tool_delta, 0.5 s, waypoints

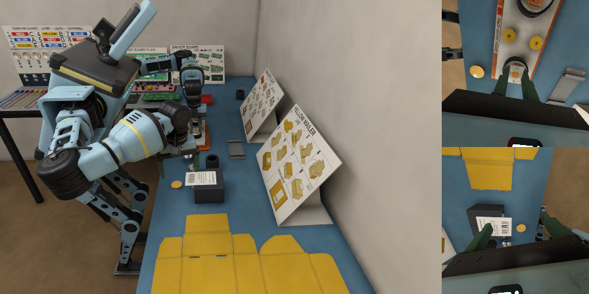R -132 532 665, -1 100 -1, -94 -1 -33, 102. L -118 610 1096, 1 100 0, 100 -1 6, 27. Base. Camera 700, 0 55 84, 100 -1 0

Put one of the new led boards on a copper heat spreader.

L500500501500500500515 B500500500
